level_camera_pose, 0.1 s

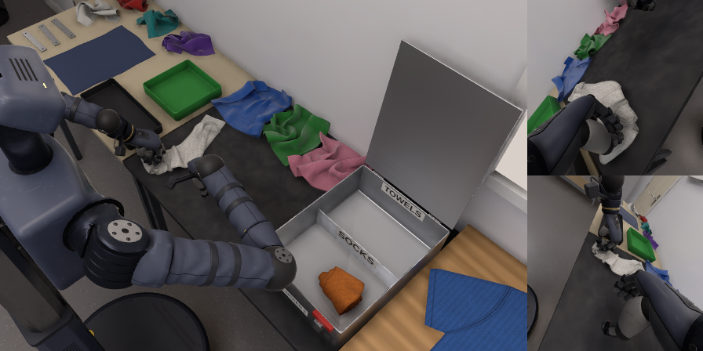R -197 1148 848, 0 100 0, -40 0 92, 50, tips 15 14 124, 21 80 125, 4 79 125, -13 80 121, -28 82 109. L -376 1241 1020, -6 100 -1, -95 -6 -30, 2, tips 15 -37 124, 21 -52 125, 4 -55 124, -12 -49 122, -28 -51 109. Base. Camera 2062, -1 79 61, 100 1 0
R451787462500600500460500592050t500500500i500500500m500500500r500500500l500500500 L406810505494600499405494470002t500500500i500500500m500500500r500500500l500500500 B500500500

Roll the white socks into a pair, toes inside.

Rt500499500l500499500 L406811505494600498405494470003i500499500m500499500
